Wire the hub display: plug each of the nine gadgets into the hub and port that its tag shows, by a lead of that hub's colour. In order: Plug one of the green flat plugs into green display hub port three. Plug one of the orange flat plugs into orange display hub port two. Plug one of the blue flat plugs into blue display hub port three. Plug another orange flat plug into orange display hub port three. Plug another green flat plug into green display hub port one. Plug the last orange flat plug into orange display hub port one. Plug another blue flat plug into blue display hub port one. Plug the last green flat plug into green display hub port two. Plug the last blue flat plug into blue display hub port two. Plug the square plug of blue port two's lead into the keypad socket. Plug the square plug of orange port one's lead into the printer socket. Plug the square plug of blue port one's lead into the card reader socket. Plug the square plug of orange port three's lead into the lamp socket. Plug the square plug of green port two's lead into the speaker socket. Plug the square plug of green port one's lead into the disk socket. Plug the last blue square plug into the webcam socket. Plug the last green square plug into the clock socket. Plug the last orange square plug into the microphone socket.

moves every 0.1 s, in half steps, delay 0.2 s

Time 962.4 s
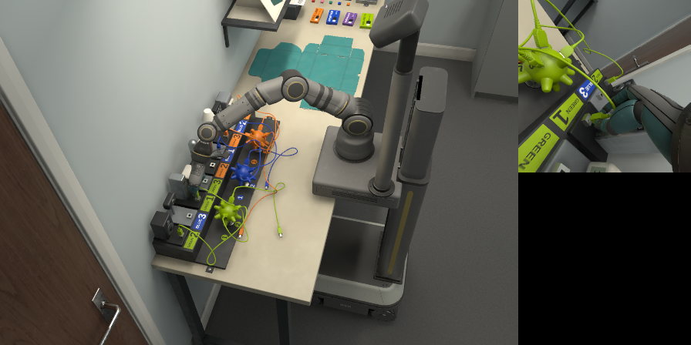C550 R420840517480598497468491406000t511532604i513550605m506538553e505772568

R504516502499510498500
R502516503499508498500
R499518506
R501518504
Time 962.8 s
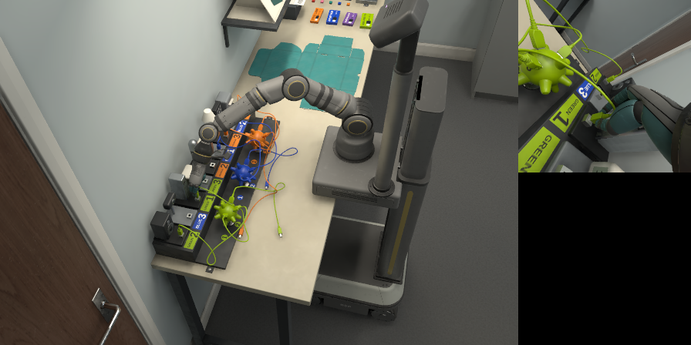C550 R420840517480598497464490407000t510533604i513550605m506538553e506771568

R502520503
R501522504
R500522507i507466479
R500524507
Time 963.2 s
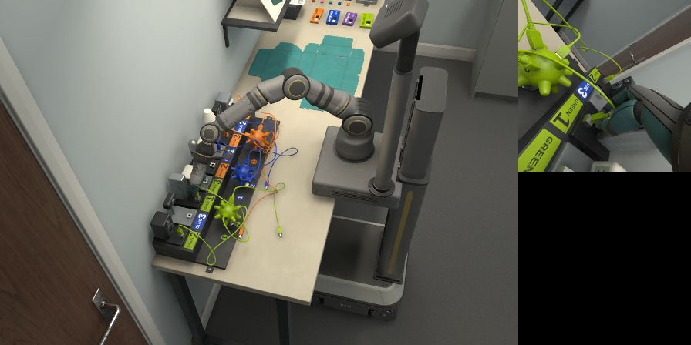C550 R420840517480598497462489408000t509533603i513550605m506538553e506771569

R502524506
R502526506
R500526507
R500528507
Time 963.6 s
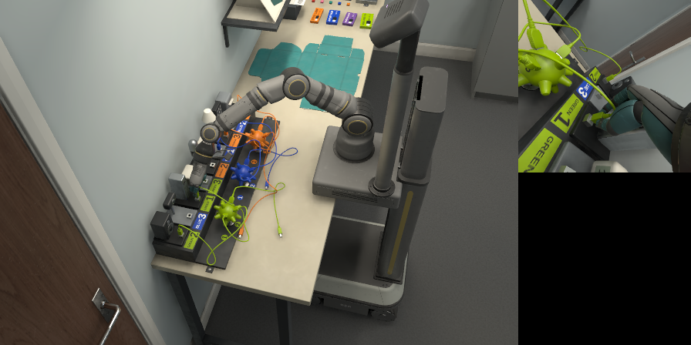C550 R420840517479598497462489408000t509533603i513551605m506538552e506771569

hold
hold
hold
R501526504
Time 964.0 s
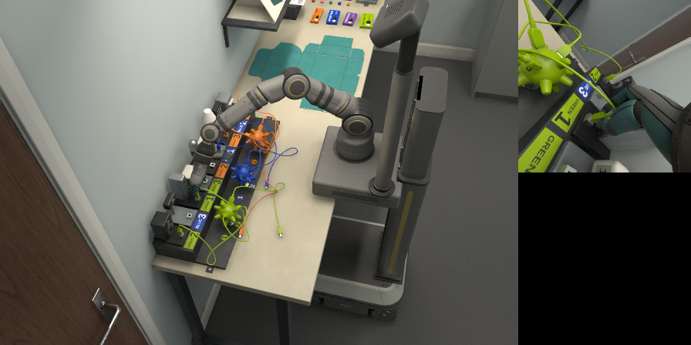C550 R421841517479598497462489408000t509534603i513551605m506538552e506771569

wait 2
R501526504500502497500t510535477i509461474
R502528503500506497500t510536476i509460473
R502528503500508497500i509460472
R501530502500508497500
R501530502
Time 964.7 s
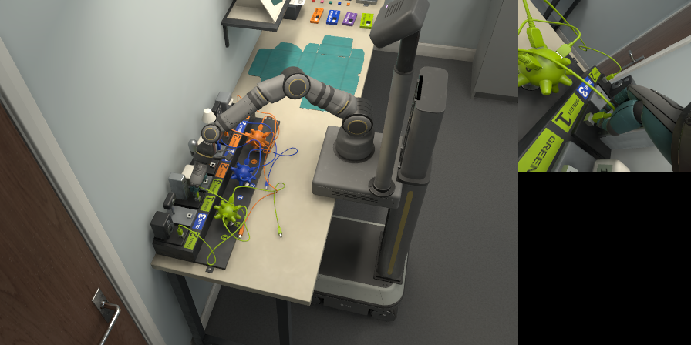C550 R421841518479598496460488409000t508535602i513552605m506538553e506770569

R501532502
R501532504
R499534506
R499534506
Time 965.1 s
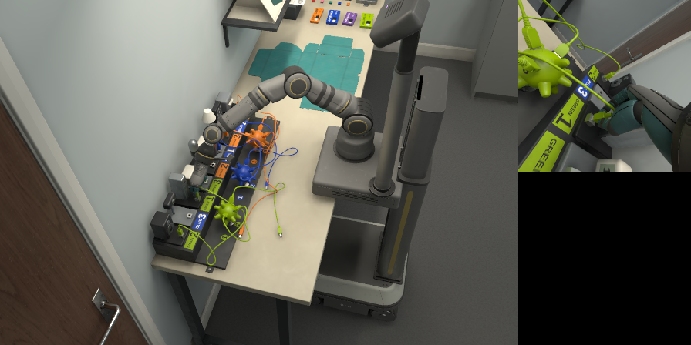C550 R421841517479598497457488411000t507536602i513552605m506538552e507770569

R501536504
hold
hold
hold
hold
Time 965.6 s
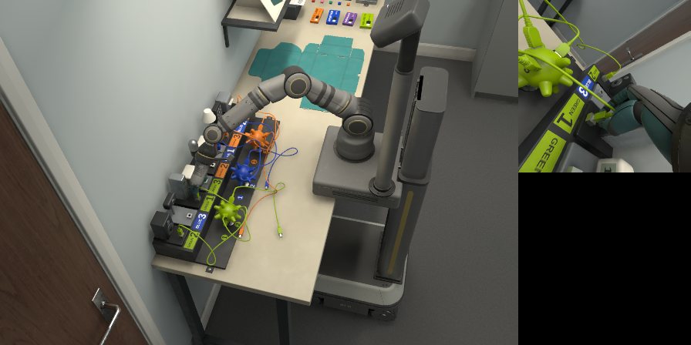C550 R421842518479598496457487411000t506536602i513553605m506538552e507770569

R501534504502502496500t513535476i510457470
R502534503502504496500
R502536503502504496500t513535475
R501536502
hold
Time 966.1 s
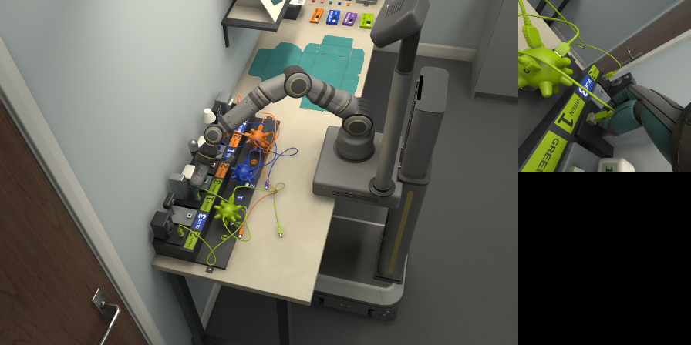C550 R421842518479598497455487411000t506537601i513553606m506538552e507770569

R499532506
R501532504
hold
R501532504
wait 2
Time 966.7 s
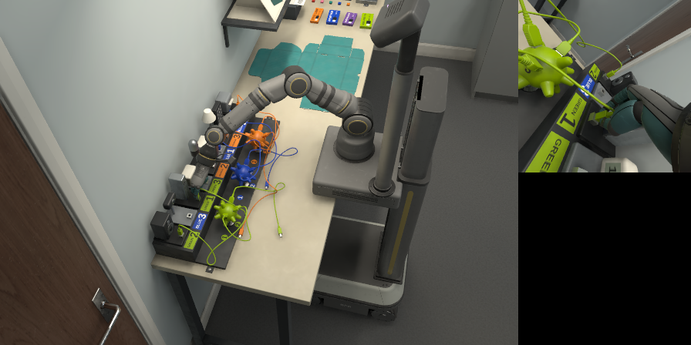C550 R421843518479598497455487412000t505538601i513554606m506539553e507769569

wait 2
R500520503
R500508503t513533478i510457471
R500506503t511523487i507465480m500499502
R500508503500500497500t508501500i502486495m500500504
Rt507485503i500503499m500498508
Rt507482503i500506500m500499506
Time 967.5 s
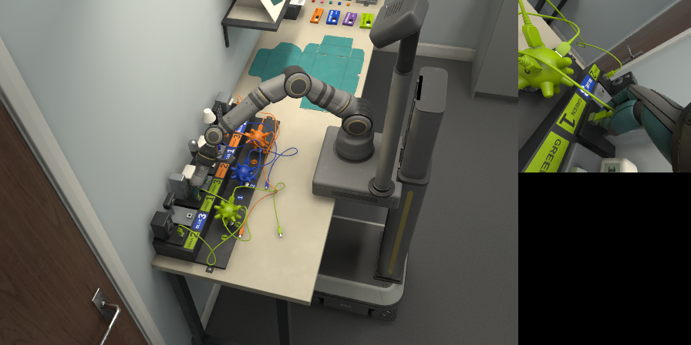C550 R421843517479598497455488412000t506537601i513554606m506538553e508769569

Rt506482502i500506500m500500505
Rt501492501i499504500m500500504
Ri499501500m499500505
R498504501t499501500i500499500m499500506
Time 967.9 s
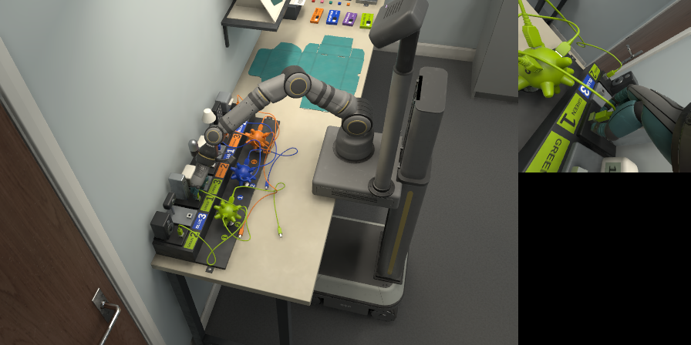C550 R421843518480598497454488412015t513521604i513559605m506537558e508769569

R495486504m499501506
R492460506m500501507
R489418508
R487378509
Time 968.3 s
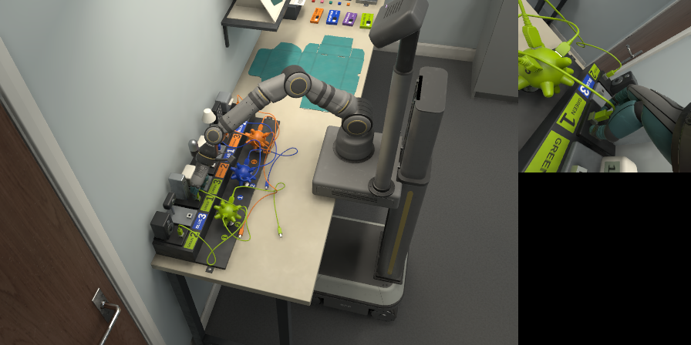C550 R421842518480598497454488412017t513519604i513560605m505536562e508769569

R490350510m500500498
R493344507m500500497
R498364504m500500497
R500392503
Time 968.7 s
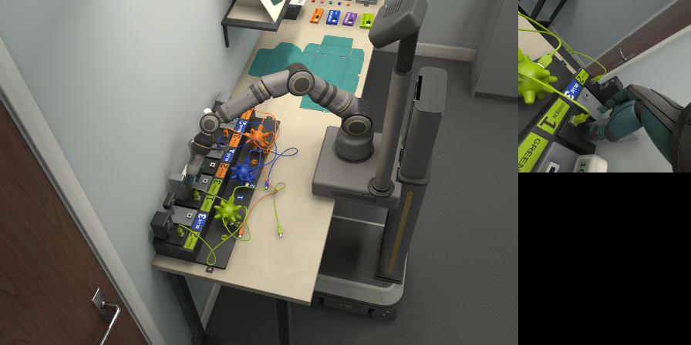C550 R419827519480598497454488412017t513519604i513559605m505537566e511765568

R502434503m500500499
R501466502m500500499
hold
hold
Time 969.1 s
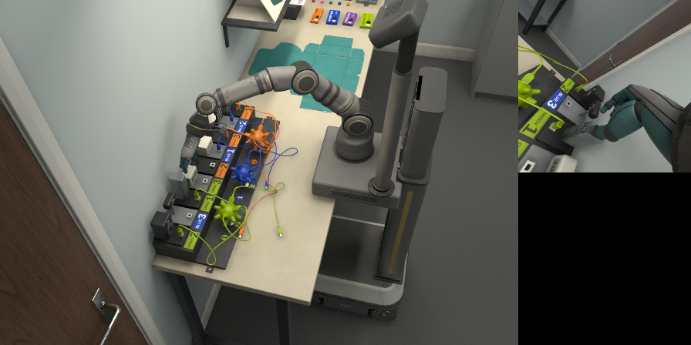C550 R419808519480598497454488412017t513519604i513559605m505537563e513762566

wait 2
Ri500502500
Rt499493501i499509501
Rt499483501i499519501
Rt500475500i500524499
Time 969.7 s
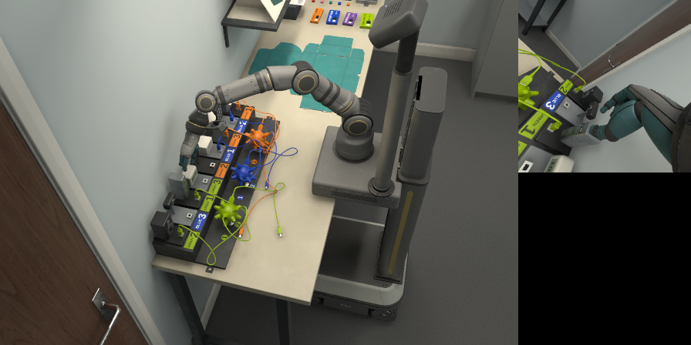C550 R419807519480598497454488412017t513519604i513560605m505537563e513762566

Rt501477498i501520497
hold
Rt500494498
hold
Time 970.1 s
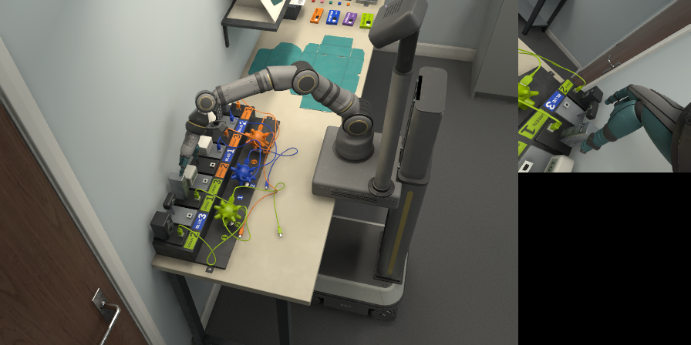C550 R419807519480598497454488412056t513493604i513586605m505537563e513762566

hold
hold
B498499500
B490496500
B478492500
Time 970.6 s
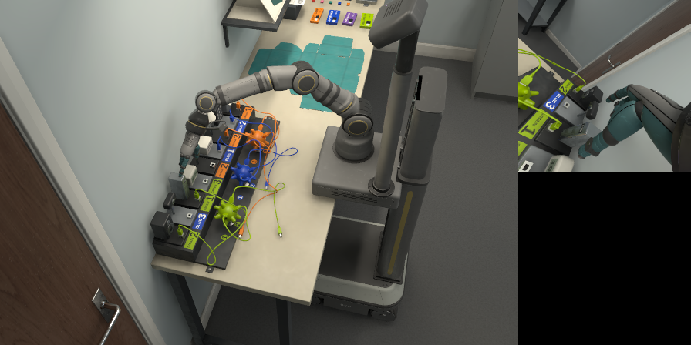C550 R419807519480598497454488412061t513490603i513589604m505537563e513762566

B465487500
B454482500
B446479500
B442477500
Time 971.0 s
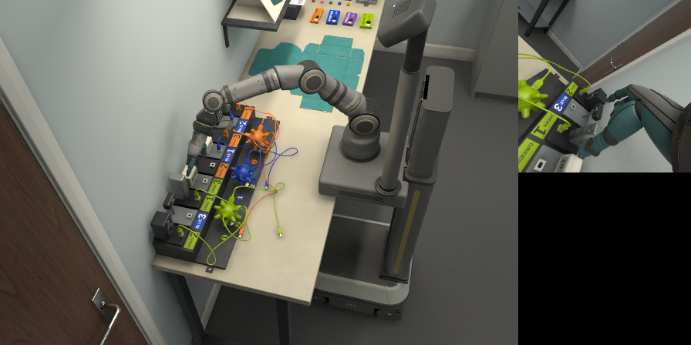C550 R427807520480598497454489412061t513490603i513589604m505537563e522762566

B441477500
R501498502 B444478499
B450481499
B460484500
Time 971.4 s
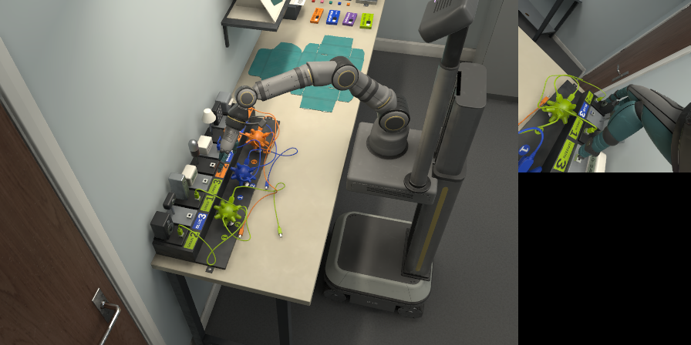C550 R453807522480598497454488412061t513490603i513589604m505537563e548762569

B471488500
B484494500
hold
hold
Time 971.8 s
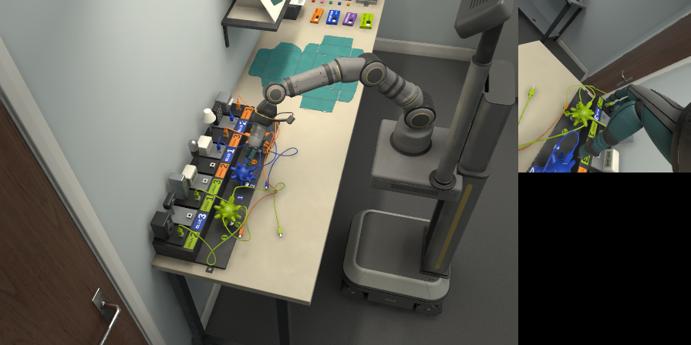C550 R473806524480598497454488412061t513490603i513589604m505537563e567762570

hold
hold
hold
hold
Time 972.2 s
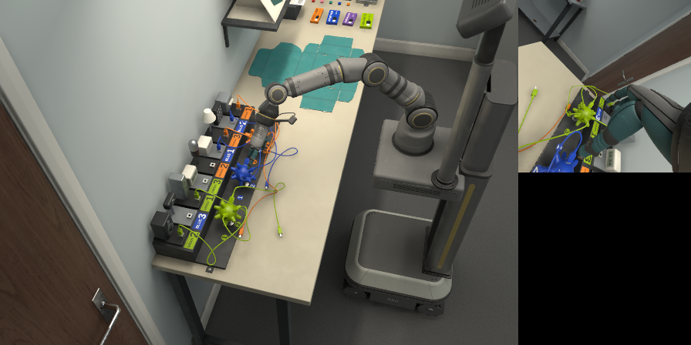C550 R473807524480598497454489412061t513490603i513589604m505537563e568762570

hold
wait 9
R511498529504512492500t500508501i499492500
R522498558509526481500t500512497i499484492
R535498593518548470500t500515491i500483488
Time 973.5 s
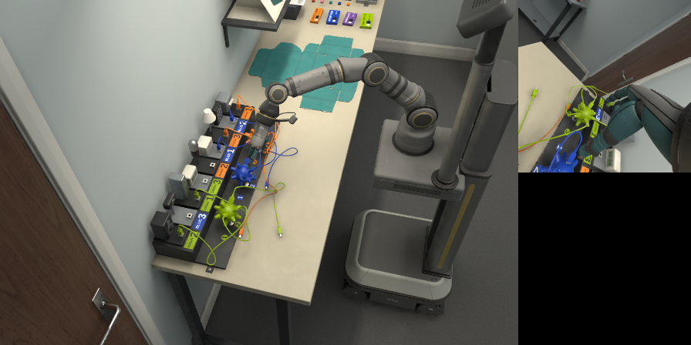C550 R474807524480598497454488412061t513490603i513589604m505537563e568762570

R545498616525568462500t500513487i501488488
R547498626529582462500t500510490i501491494
R547498626531590465500t501511494i501490498
R547498626533596474500t501511498
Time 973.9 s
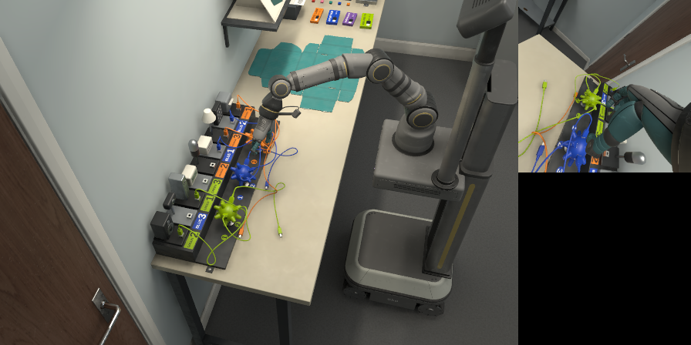C550 R478807536494600507437502423034t513506596i513569593m505537563e572758570

R549500625533598484500t500505499
R549506625532598496500t500502500i500496501
R549516622530594508500
R546534610526584518500t500501500i500498500
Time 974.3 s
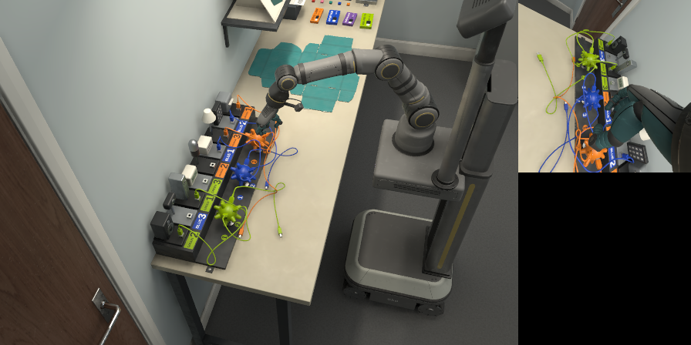C550 R487807555517596521410524464018t514518591i514560591m505537563e579754567

R542552595522572526500t500503500
R534572574515560531500t500501499i500499499
R527584557509550533500t501504499i501495498m500500499
R519592543505542534500t501502500i500500501m500499500
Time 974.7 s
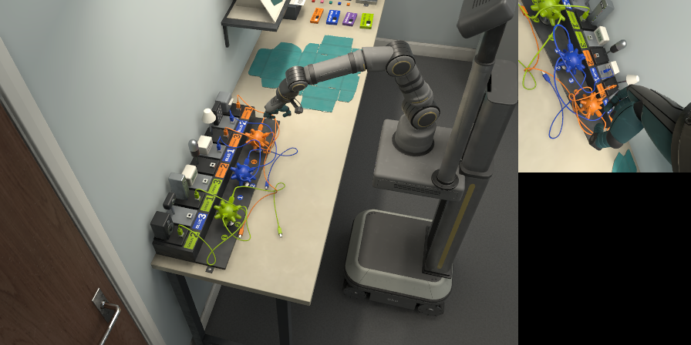C550 R494811573522594525403519513016t514519591i514557592m505537563e587749566

R516594535499534533500t500503499i500497499m500500499
R516594528494528532500t500501501i499502501m500500501
R514594527490522530500i500502500
R515590524486518528500
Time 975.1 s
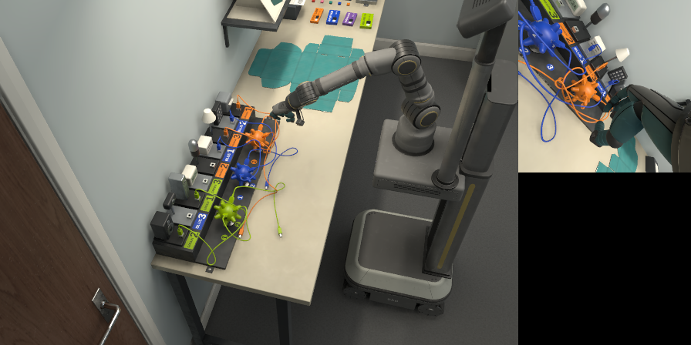C550 R498825581511596524407501538011t514522590i514555591m505536562e590748565

R512586523486514525500t500499500
R512578521485510521500
R510570517485508516500
R508560514487506512500
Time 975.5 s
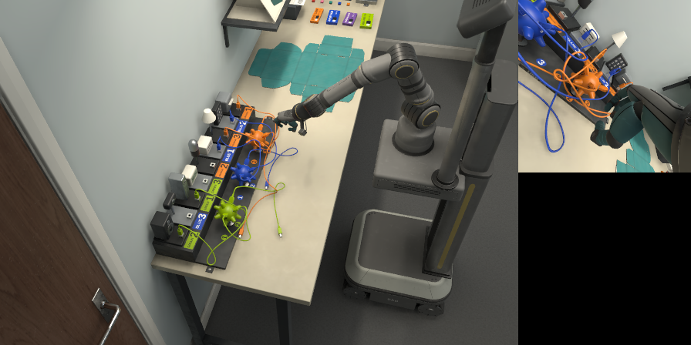C550 R499839585498598518413490548012t514522591i514557591m505536563e588750561

R507550512489506508500
R507542512e478522466
R505534511494504505500e480512500
R503534508494502505500e479504525
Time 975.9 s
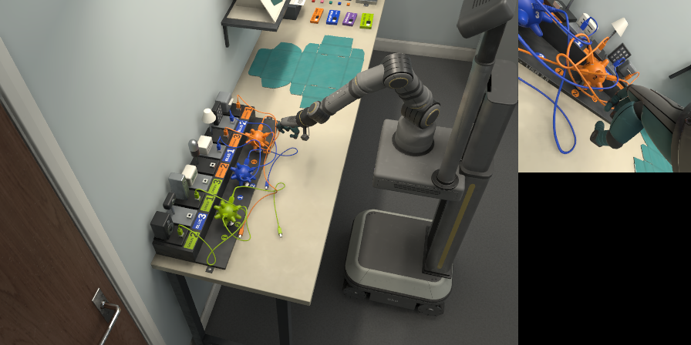C550 R500850587491599511416487552012t514522591i514557591m505536563e583753554

R502536506494502505500
R500536503
R498536501
R498528501
